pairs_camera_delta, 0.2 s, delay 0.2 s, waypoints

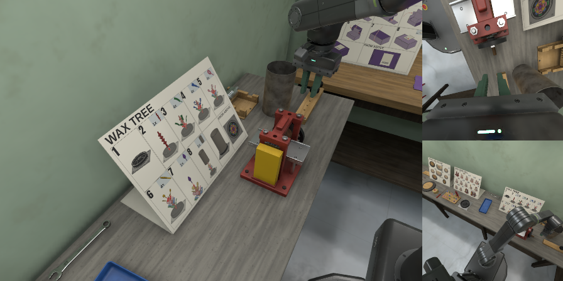R 286 -146 762, 5 72 70, -74 -44 51, 21. Camera 626, -5 -72 -69

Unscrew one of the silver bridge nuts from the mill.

position x=-30 y=+32 z=-50 rotation rx=+2.4 ry=+37.3 rz=+36.4
